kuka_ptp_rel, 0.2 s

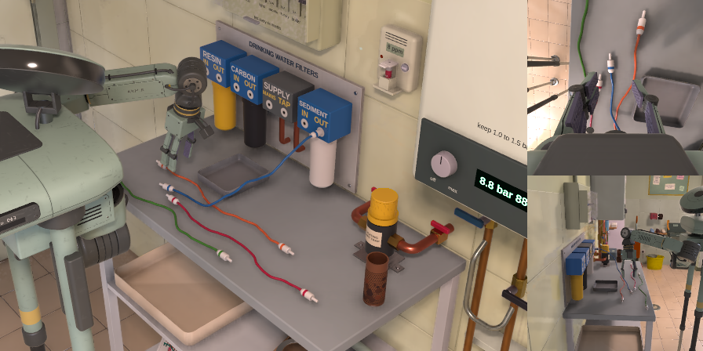R joints -88 112 70 117 -109 -107 -135, 569 209 109, -6 24 -97, 98 22 0, 56. Torso joints 586. Base. Camera -373 -1306 1190, 53 66 -54, 78 -62 0

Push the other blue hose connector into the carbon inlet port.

PTP_REL {A1 -0.25, A2 -0.74, A3 1.07, A4 0.84, A5 0.88, A6 0.66, A7 -0.79}
GRIP(21.7)
